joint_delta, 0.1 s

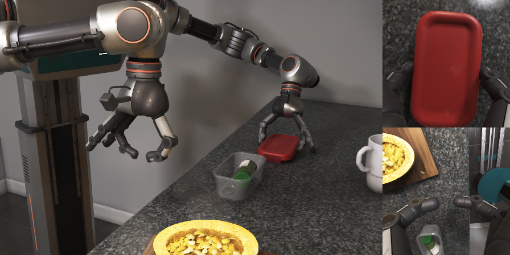R joints 81 27 -73 73 -106 102 25, 632 -172 1075, 3 -8 -100, -95 -31 -1, 19, tips 0 -19 129, 23 103 129, 0 18 131, -23 100 131. L joints 37 65 -48 84 -81 64 -156, 553 382 940, 19 -48 -86, -93 -36 -1, 92, tips 0 56 145, 23 -91 138, 0 -53 147, -23 -90 139. Torso joints 788. Base. Camera 1180 -570 1365, -69 65 -32, 68 73 1

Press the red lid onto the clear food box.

R500500500500500500500499t500500500i500499500m500500500r500503497 L501501500501500501501485t500483500i500507504m500525498r500507504
